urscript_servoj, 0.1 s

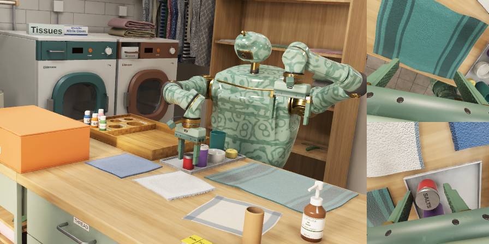R joints 105 3 -88 55 -126 113 -152, 615 -19 42, 0 0 -100, -22 -98 0, 61. L joints 138 49 -101 89 162 -134 89, 516 297 234, 1 1 -100, -4 -100 -1, 110. Torso joints 228. Base. Camera 2022 754 545, -85 -48 -22, -51 86 8
servoj([1.8338, 0.0529, -1.5404, 0.9591, -2.2061, 1.9710, -2.6588]) # right
rq_move(113) # right
servoj([2.4103, 0.8479, -1.7576, 1.5519, 2.8305, -2.3446, 1.5515]) # left
rq_move(0) # left
set_torso([0.228])
set_base([0.000, 0.000, 0.0000])

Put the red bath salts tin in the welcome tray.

servoj([1.8352, 0.0485, -1.5419, 0.9515, -2.2057, 1.9720, -2.6627]) # right
rq_move(120) # right
set_base([0.000, 0.000, -0.0001])
